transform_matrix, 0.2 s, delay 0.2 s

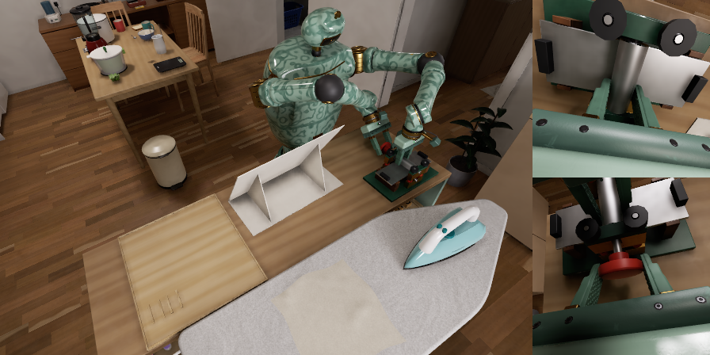R 468 97 73, 70 2 -71, 2 -100 0, 54. L 552 98 81, 0 0 -100, 2 -100 0, 31. Base. Camera 1050 -733 889, -62 31 -72, 50 87 -6
right matrix: 0.712 0.022 0.702 0.468 0.013 -1.000 0.018 0.097 0.702 -0.004 -0.712 0.073; gripper: 0.054
left matrix: 1.000 0.024 -0.003 0.552 0.024 -1.000 0.001 0.098 -0.003 -0.001 -1.000 0.081; gripper: 0.031
base: 0.000 0.000 0.000

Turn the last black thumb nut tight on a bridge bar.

right matrix: 0.712 0.023 0.702 0.472 0.014 -1.000 0.018 0.098 0.702 -0.004 -0.712 0.073; gripper: 0.044
left matrix: 1.000 0.025 -0.003 0.552 0.025 -1.000 0.002 0.099 -0.003 -0.002 -1.000 0.081; gripper: 0.000
